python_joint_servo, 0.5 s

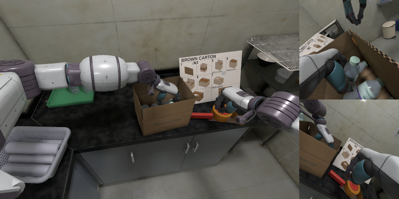R joints 72 57 -68 122 37 -49 43, 666 -121 208, 24 13 -96, 83 48 27, 0, tips 20 52 152, 30 66 155, 5 65 154. L joints 85 50 -86 101 76 -42 -3, 698 124 109, 1 -2 -100, -59 81 -2, 49, tips 21 -22 153, 30 -92 155, 6 -91 155. Torso joints 525. Base. Head 20 46. Camera 157 28 701, 65 24 -72, 35 -94 0
right.servo_j([1.248, 0.992, -1.195, 2.127, 0.646, -0.861, 0.749])
right.gripper.move(0.000)
right.move_thumb(0.020, 0.052, 0.152)
right.move_index(0.030, 0.066, 0.155)
right.move_middle(0.005, 0.065, 0.154)
left.servo_j([1.476, 0.870, -1.507, 1.759, 1.333, -0.729, -0.060])
left.gripper.move(0.049)
left.move_thumb(0.021, -0.022, 0.153)
left.move_index(0.030, -0.092, 0.155)
left.move_middle(0.006, -0.091, 0.155)
torso.move(0.525)
base.move(0.000, 0.000, 0.000)
head.move(0.358, 0.799)

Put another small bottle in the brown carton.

right.servo_j([1.249, 0.989, -1.196, 2.121, 0.649, -0.859, 0.747])
right.move_thumb(0.021, 0.054, 0.152)
right.move_index(0.030, 0.063, 0.154)
left.servo_j([1.435, 0.852, -1.514, 1.719, 1.314, -0.690, -0.081])
left.gripper.move(0.035)
left.move_thumb(0.022, -0.037, 0.151)
left.move_index(0.030, -0.083, 0.154)
left.move_middle(0.006, -0.087, 0.154)
